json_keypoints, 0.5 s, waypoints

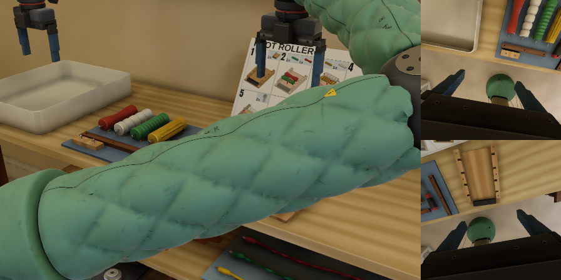R 730 -352 312, 0 0 -100, 0 -100 0, 110. L 652 332 274, 0 0 -100, 0 -100 0, 110. Base. Camera -106 -724 611, 75 50 -44, 56 -83 0
{"right": {"points": [730.3, -351.8, 432.0, 730.2, -286.9, 312.0, 730.2, -416.9, 312.1]}, "left": {"points": [652.0, 331.5, 393.6, 652.0, 266.5, 273.6, 651.9, 396.5, 273.7]}, "base": [0.0, 0.0, 0.000]}

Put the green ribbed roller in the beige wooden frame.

{"right": {"points": [729.8, -349.2, 432.9, 729.6, -284.5, 312.8, 729.6, -414.5, 313.1]}, "left": {"points": [651.5, 334.0, 392.9, 651.3, 268.9, 273.0, 651.3, 398.9, 272.8]}, "base": [10.5, -27.4, 0.000]}
